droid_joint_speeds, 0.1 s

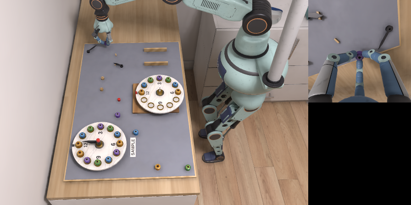R joints 13 65 43 2 67 40, 668 -158 57, 1 0 -100, 59 -80 0, 17, tips 0 -16 146, 14 8 146, -16 9 146. Torso joints 309. Base. Camera 469 1031 1126, -3 -59 -81, -100 4 0

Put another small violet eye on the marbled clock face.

[-0.10, -0.59, 0.73, -0.01, -0.14, -0.13, 0.99, 0.000, 0.000, 0.000, 0.000, 0.000, 0.000, 0.000, 0.000, 0.000, 0.000, 0.000, 0.000, 0.00]
